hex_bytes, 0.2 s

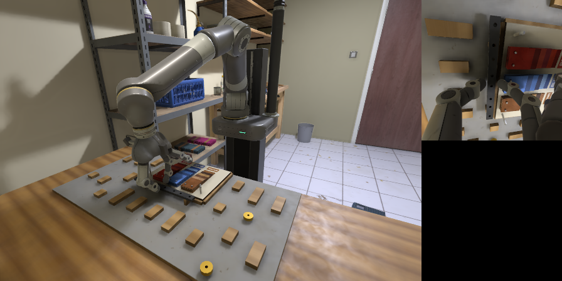R -173 347 560, 8 99 15, 51 -17 85, 23, tips 0 -24 176, 30 125 157, 0 22 178, -30 125 157. Base. Camera 408, -1 35 94, 100 3 0

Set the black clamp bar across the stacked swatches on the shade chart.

7FF7F5834800800800D93800800800800800800800800800800800800800800800
